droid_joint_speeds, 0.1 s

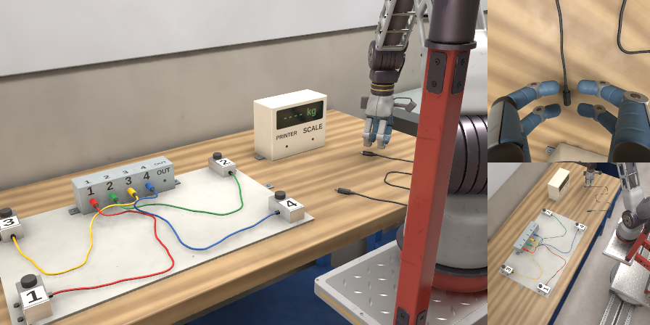R joints 35 35 107 1 39 -154, 709 -310 917, -1 1 -100, -48 88 1, 23, tips 18 -19 131, 18 19 131, -18 19 131, -18 -19 131. Torso joints 434. Camera -97 641 1398, 78 -49 -40, -54 -84 -3

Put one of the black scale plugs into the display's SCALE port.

[0.00, 0.01, -0.01, 0.00, 0.00, 0.00, 0.82, 0.000, 0.000, 0.000, 0.000, 0.000, 0.000, 0.000, 0.000, 0.000, 0.000, 0.000, 0.000, 0.000]
